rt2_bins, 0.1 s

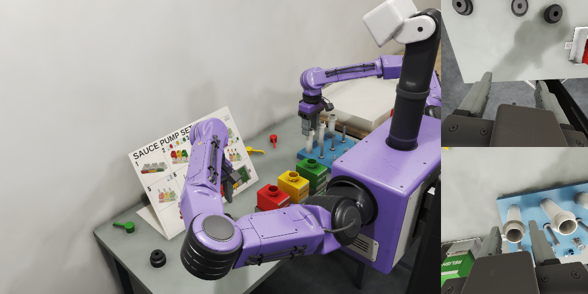R 509 -316 122, 0 0 -100, -2 -100 0, 44. L 387 290 219, 0 0 -100, -26 -97 0, 68. Base. Camera -245 817 925, 63 -56 -54, -69 -72 -7

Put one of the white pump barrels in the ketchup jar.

0 128 128 128 128 128 127 136 128 128 128 128 128 128 71 128 128 128
